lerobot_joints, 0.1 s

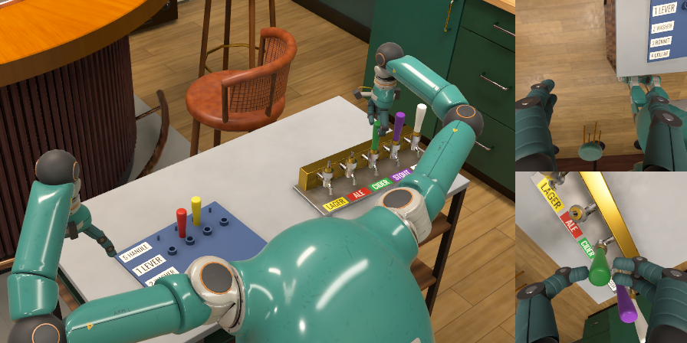R joints 98 92 -69 73 -80 95 -151, 516 -525 180, 0 0 -100, 91 -41 0, 30, tips 0 -24 130, 12 23 131, -12 23 130. L joints 133 124 -75 123 -58 115 -56, 276 421 307, -1 -1 -100, 0 -100 1, 126, tips 0 75 145, 12 -74 147, -12 -74 147. Torso joints 415. Base. Camera -745 634 1335, 67 -41 -62, -50 -87 4
{"right_j1.pos": 97.7, "right_j2.pos": 92.3, "right_j3.pos": -68.7, "right_j4.pos": 72.5, "right_j5.pos": -79.9, "right_j6.pos": 95.4, "right_j7.pos": -151.3, "right_grip.pos": 24, "right_thumb_x.pos": 0.0, "right_thumb_y.pos": -24.3, "right_thumb_z.pos": 129.6, "right_index_x.pos": 11.5, "right_index_y.pos": 23.3, "right_index_z.pos": 130.6, "right_middle_x.pos": -11.5, "right_middle_y.pos": 23.1, "right_middle_z.pos": 130.5, "left_j1.pos": 133.3, "left_j2.pos": 124.3, "left_j3.pos": -74.9, "left_j4.pos": 122.6, "left_j5.pos": -58.0, "left_j6.pos": 115.5, "left_j7.pos": -56.0, "left_grip.pos": 100, "left_thumb_x.pos": 0.0, "left_thumb_y.pos": 75.1, "left_thumb_z.pos": 145.4, "left_index_x.pos": 11.5, "left_index_y.pos": -74.1, "left_index_z.pos": 146.5, "left_middle_x.pos": -11.5, "left_middle_y.pos": -74.1, "left_middle_z.pos": 146.5, "t1.pos": 414.6, "forward.pos": 0.0, "left.pos": 0.0, "turn_left.pos": 0.0}

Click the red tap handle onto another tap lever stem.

{"right_j1.pos": 99.6, "right_j2.pos": 92.1, "right_j3.pos": -67.8, "right_j4.pos": 71.7, "right_j5.pos": -80.4, "right_j6.pos": 98.1, "right_j7.pos": -151.3, "right_grip.pos": 27, "right_thumb_x.pos": 0.0, "right_thumb_y.pos": -27.3, "right_thumb_z.pos": 129.6, "right_index_x.pos": 11.5, "right_index_y.pos": 26.2, "right_index_z.pos": 130.6, "right_middle_x.pos": -11.5, "right_middle_y.pos": 26.1, "right_middle_z.pos": 130.5, "left_j1.pos": 133.4, "left_j2.pos": 124.3, "left_j3.pos": -74.9, "left_j4.pos": 122.6, "left_j5.pos": -58.0, "left_j6.pos": 115.5, "left_j7.pos": -56.1, "left_grip.pos": 100, "left_thumb_x.pos": 0.0, "left_thumb_y.pos": 75.1, "left_thumb_z.pos": 145.4, "left_index_x.pos": 11.5, "left_index_y.pos": -74.1, "left_index_z.pos": 146.5, "left_middle_x.pos": -11.5, "left_middle_y.pos": -74.1, "left_middle_z.pos": 146.5, "t1.pos": 414.6, "forward.pos": 0.0, "left.pos": 0.0, "turn_left.pos": 0.0}
